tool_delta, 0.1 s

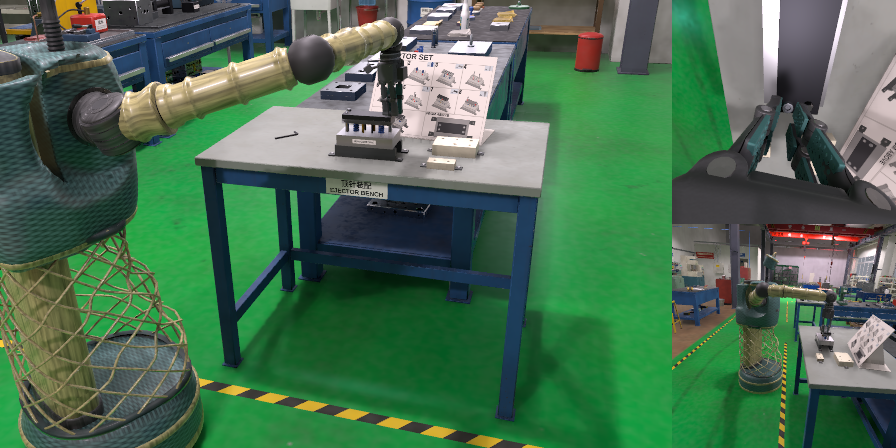R 161 547 1997, 5 100 -3, 52 0 85, 18. Base. Camera 706, -1 42 91, 100 3 0

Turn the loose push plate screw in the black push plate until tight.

R501499500500500511500 B500500500
